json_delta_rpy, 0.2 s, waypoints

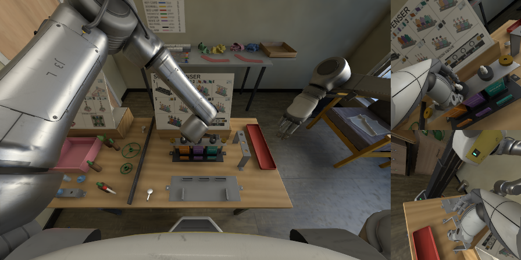R 466 -368 274, -1 0 -100, -64 77 0, 51, tips 13 17 134, 26 84 135, 7 84 136, -11 43 71. L 521 -3 146, 1 2 -100, -100 1 -1, 18, tips 15 -30 134, 25 -72 136, 6 -56 128, -11 -47 60. Base. Head 0 50. Camera 131 3 685, 64 0 -77, 0 -100 0

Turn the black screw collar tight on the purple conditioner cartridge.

{"right": {"position": {"x": 0.3, "y": -2.0, "z": -0.9}, "rotation": {"roll": 0.2, "pitch": -0.3, "yaw": 0.0}, "grip": 0.50, "thumb": {"thumb_x": 0.0, "thumb_y": -0.7, "thumb_z": 0.0}, "ring": {"ring_x": 0.0, "ring_y": -0.3, "ring_z": -0.7}}, "left": {"position": {"x": 0.1, "y": -5.7, "z": 0.7}, "rotation": {"roll": -1.1, "pitch": 0.4, "yaw": -0.8}, "grip": 0.02, "thumb": {"thumb_x": 3.0, "thumb_y": -28.0, "thumb_z": -10.0}, "index": {"index_x": -1.3, "index_y": 17.6, "index_z": -5.6}, "middle": {"middle_x": 0.2, "middle_y": -2.1, "middle_z": 1.6}, "ring": {"ring_x": 0.0, "ring_y": 1.1, "ring_z": 0.1}}, "base": {"forward": -0.2, "left": 0.1, "turn_left": 0.0}, "head": {"pan": 0.1, "tilt": 0.0}}
